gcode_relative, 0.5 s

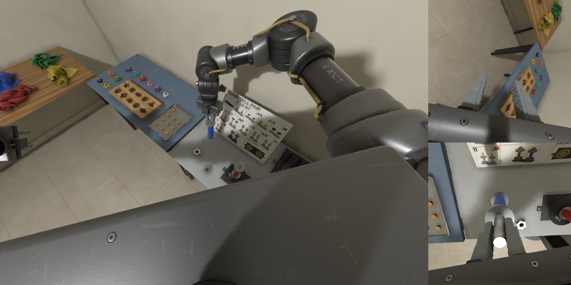R 548 -103 288, 0 -1 -100, -68 -73 0, 18. L 539 609 392, 65 28 -71, 76 -25 60, 40. Base. Head -14 62. Camera 114 -15 860, 46 -11 -88, -24 -97 0

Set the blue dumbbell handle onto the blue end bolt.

T1 G91 G1 X0.2 Y-0.5 Z-0.2 A0.0 B0.0 C0.0 S0.5
T2 G91 G1 X1.3 Y-0.8 Z-0.4
M100 (base) -18.2 0.6 -4.3
